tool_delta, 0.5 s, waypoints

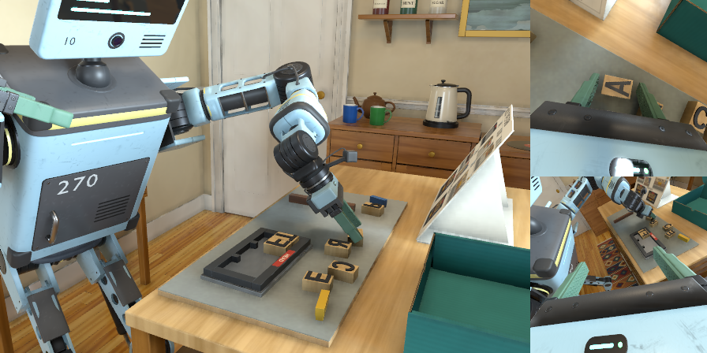R -306 96 623, 59 41 69, 73 9 -68, 110. L 196 384 888, 62 78 -10, -16 1 -99, 64. Base. Camera 426, 0 29 96, 100 -1 0

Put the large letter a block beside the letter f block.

R500500500 L500500500500500500472 B500500500
